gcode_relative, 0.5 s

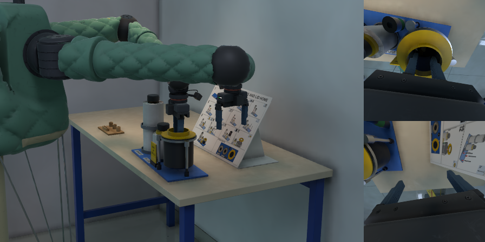R 702 -376 181, 0 0 -100, 100 -7 0, 110. L 530 -274 151, 0 1 -100, -34 -94 -1, 32. Base. Camera -720 -1828 697, 61 75 -24, 78 -63 0

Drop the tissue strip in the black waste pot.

T2 G91 G1 X-0.3 Y0.4 Z75.0 A-0.1 B-0.1 C0.0 S68.8
